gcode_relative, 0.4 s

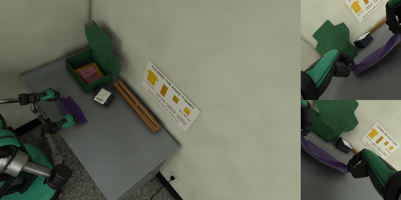R 451 -92 73, 50 3 -87, 87 6 50, 0, tips 16 46 122, 21 57 125, 5 55 124, -12 52 122, -28 53 109. L 451 107 72, 50 -5 -87, -86 11 -50, 0, tips 17 -51 120, 24 -60 126, 4 -52 123, -12 -51 122, -27 -54 109. Base. Camera 131 -797 1534, 48 30 -82, 74 -65 19

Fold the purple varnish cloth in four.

T1 G91 G1 X-13.2 Y-0.2 Z10.8 A0.0 B-0.5 C0.0 S0.4
T2 G91 G1 X-16.0 Y-0.4 Z10.8 A0.0 B-0.6 C0.0 S0.0
